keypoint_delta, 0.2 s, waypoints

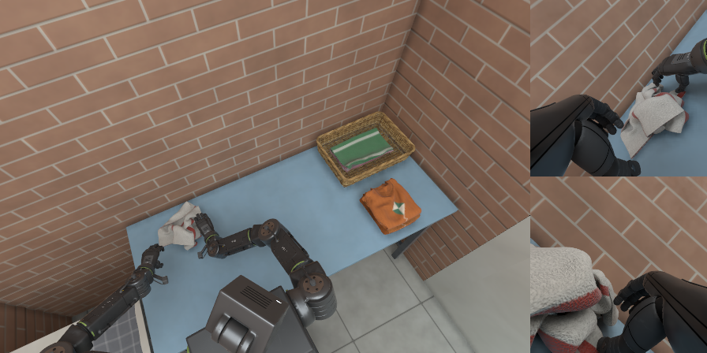R -393 1284 548, -34 77 54, -42 -64 65, 44, tips 13 11 104, 18 67 105, 3 68 106, -10 68 102, -23 70 92. L -506 1180 363, -2 97 26, 9 26 -96, 44, tips 13 -11 105, 18 -67 105, 3 -68 105, -10 -68 102, -23 -70 91. Base. Camera 1328, -6 85 52, 100 7 0

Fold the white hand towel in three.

R500501500499499500500498500t500500500i500500500r500500500l500500500 L500500500501501496500499505t500500500i500500500m500500500r500500500l500500500
